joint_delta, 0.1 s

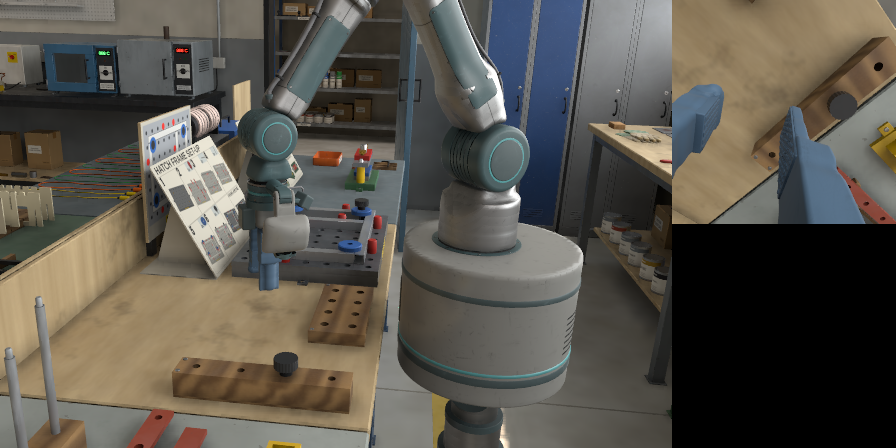R joints -53 24 123 -2 33 8, 299 350 175, 1 -1 -100, -73 69 -1, 51. Torso joints 254. Base. Camera -217 1200 598, 40 -86 -31, -90 -43 2

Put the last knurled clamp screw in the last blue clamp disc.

R421512500518486394500 B500500500
